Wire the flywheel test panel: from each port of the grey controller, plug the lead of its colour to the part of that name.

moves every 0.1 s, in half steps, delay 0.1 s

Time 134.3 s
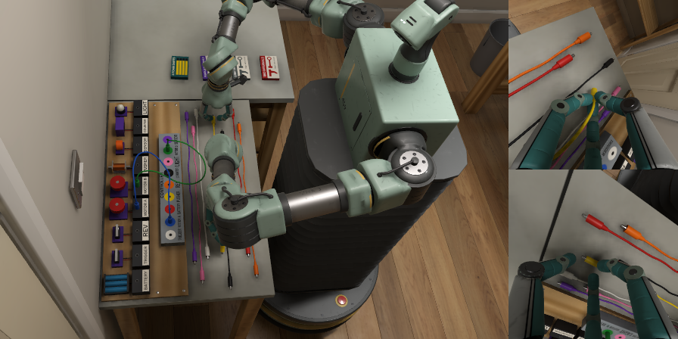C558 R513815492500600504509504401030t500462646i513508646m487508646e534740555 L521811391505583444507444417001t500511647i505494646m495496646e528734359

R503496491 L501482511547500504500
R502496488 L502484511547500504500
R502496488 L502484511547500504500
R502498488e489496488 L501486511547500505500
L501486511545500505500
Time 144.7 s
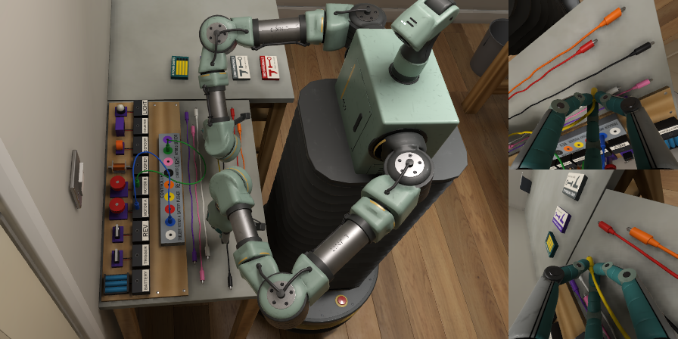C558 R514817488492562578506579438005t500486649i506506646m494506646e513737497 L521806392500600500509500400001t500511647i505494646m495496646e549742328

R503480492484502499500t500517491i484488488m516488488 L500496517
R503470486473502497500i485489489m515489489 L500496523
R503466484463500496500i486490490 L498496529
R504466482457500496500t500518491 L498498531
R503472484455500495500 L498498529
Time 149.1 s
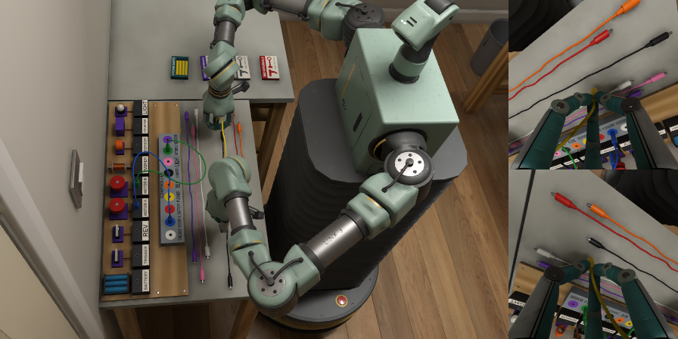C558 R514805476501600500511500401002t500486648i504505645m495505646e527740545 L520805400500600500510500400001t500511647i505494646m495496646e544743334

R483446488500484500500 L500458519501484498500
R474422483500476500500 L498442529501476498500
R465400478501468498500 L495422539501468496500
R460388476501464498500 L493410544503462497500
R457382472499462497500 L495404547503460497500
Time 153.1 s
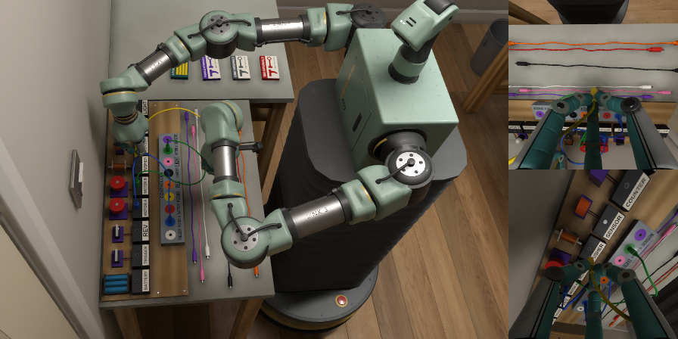C558 R461797445510600501599490510002t500486648i504505646m495505646e512726486 L517788425504600504559500419001t500511647i505494646m495496646e530739356

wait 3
R508496503
hold
hold
R506496502
hold
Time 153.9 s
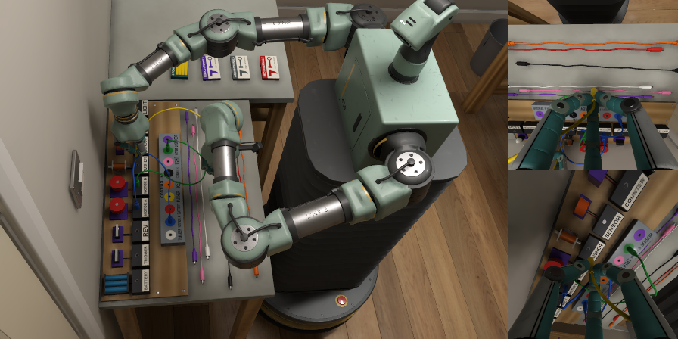C558 R461797445509600501599490510002t500486648i504505646m495505646e512726487 L517788425504600504559500419001t500511647i505494646m495496646e530739356

hold
R503508503
R503520503498500499500
R503532503497500497500
R501534503
R501532503
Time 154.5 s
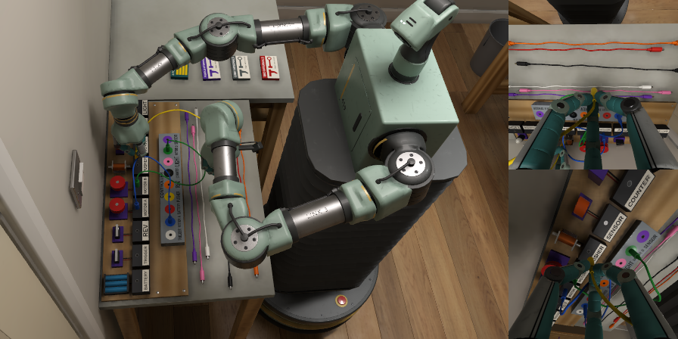C558 R461801445511599500599489510002t500486648i504505646m495505646e512729485 L517788425504600504559500419001t500511647i505494646m495496646e530739356

R504526501
R506518502
R506512502
R506512502
R506514502
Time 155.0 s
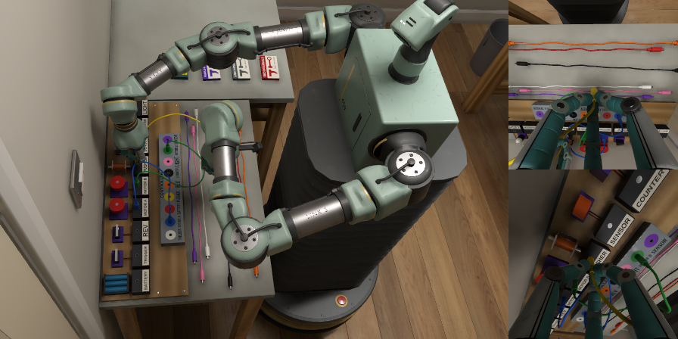C558 R461807445511599500599489510002t500486648i504505646m496505646e513733483 L517788425504600504559500419001t500511647i505494646m495496646e530739356

R506518502
R505522504
R505524504t500517491m514489490
R507526504
R505516504i487490491m513490491
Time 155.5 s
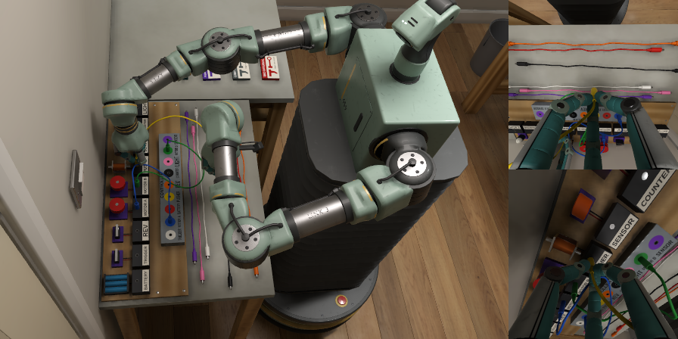C558 R461809445511599499599489510002t500486648i504505645m495505645e514735480 L517787425504600504559501419001t500511647i505494646m495496646e530739356

R505512504500500500500t500513493i491492494m509492494
R505506504t500509496i496495497m505494497
R505502504
R505500504
Rt500511495i494493496m507493496
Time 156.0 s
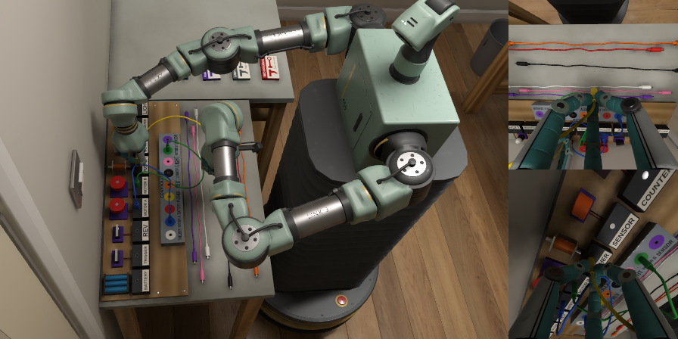C558 R461809445511599499599489510003t500486648i505506645m495506646e514734481 L517788425504600504559500419001t500511647i505494646m495496646e530740356

Rt500512494i493492495m508492495
Rt500513494i492492495m509492494
Rt500514493i490491493m510491493
Rt500498499i504502500m496502500
Rt500496499
Rt500496499
Rt500495499i504501500m496502500
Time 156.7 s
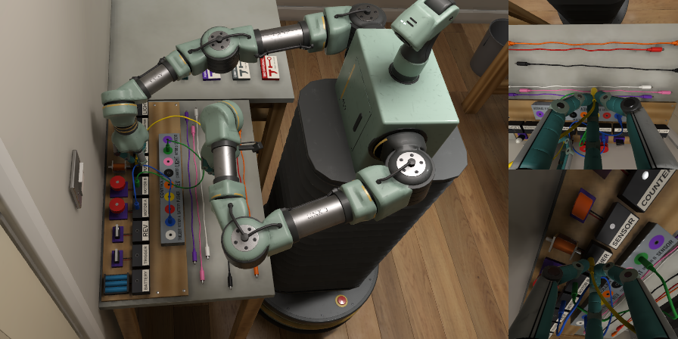C558 R461809445511599499599489510010t500483647i508508645m493508645e514735481 L517788425504600504559500419001t500511647i505494646m495496646e530739356

Rt500495499i504502500m496501500
Rt500494500m496501500
Rt500492501m496501501
Rt500492500i502500501m498500501
Rt500493500i502499501m499499501
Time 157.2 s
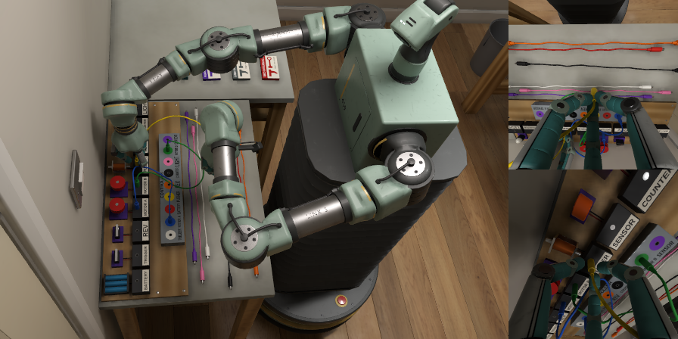C558 R461809445511599500599489510021t500474647i511509645m488509646e514735481 L517788425504600504559500419001t500511647i505494646m495496646e530739356

Rt500493500
Rt500492500
hold
hold
hold
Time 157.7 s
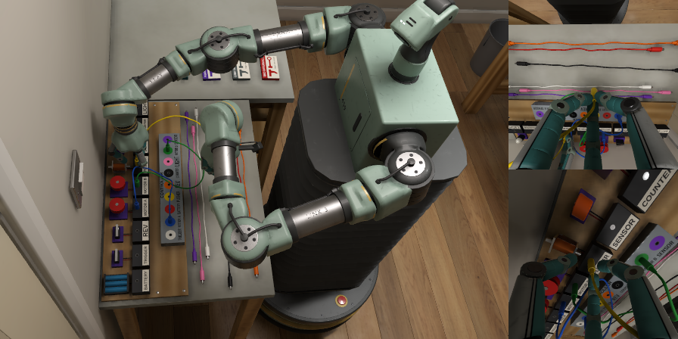C558 R461809445511599499599489510029t500462647i513508646m487508646e514735481 L517788425504600504559500419001t500511647i505494646m495496646e530739356

R508494503499500504500
R508488503500500506500
R505480504501500511500
R506476502501500515500
R506476502499500515500
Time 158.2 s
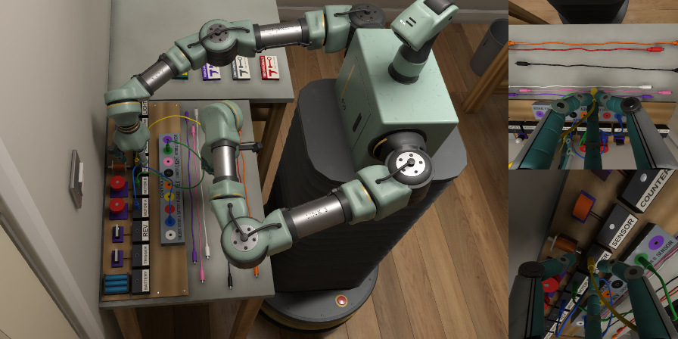C558 R461807445505600500599495510029t500462647i513508646m487508646e512732488 L517788425504600504559500419001t500511647i505494646m495496646e530739356

R506482500498500512500
R504488499500500506500
hold
hold
hold
